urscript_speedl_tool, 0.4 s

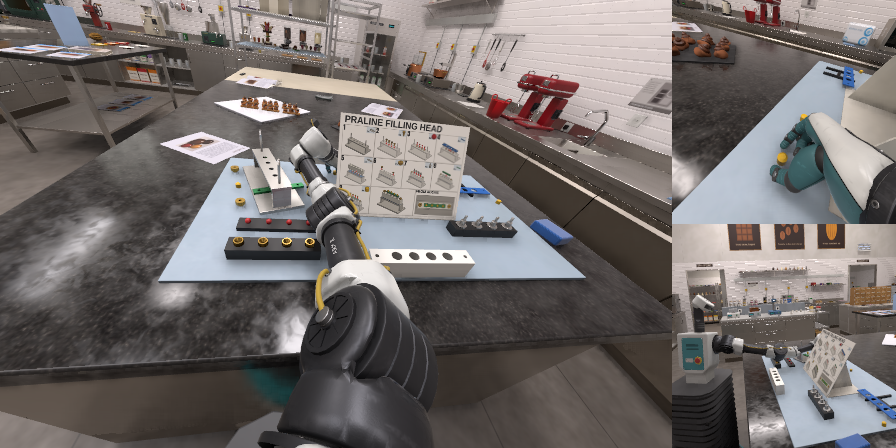R 52 416 838, -6 88 48, 96 -8 26, 17, tips 16 24 124, 15 69 125, 7 44 69, -9 40 63, -21 38 57. Base. Head -75 38. Camera 442, 8 64 77, 99 -13 0

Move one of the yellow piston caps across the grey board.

speedl(in_tool([-0.008, 0.003, -0.001, 0.00, 0.00, 0.00]), a=5)
rq_move(208)
set_thumb([0.001, 0.015, 0.001])
set_index([0.001, -0.013, 0.000])
set_middle([-0.002, -0.001, 0.011])
set_ring([-0.002, 0.000, 0.003])
set_little([-0.001, 0.003, 0.005])
set_base([0.000, 0.000, 0.000])
set_head([0.00, 0.00])
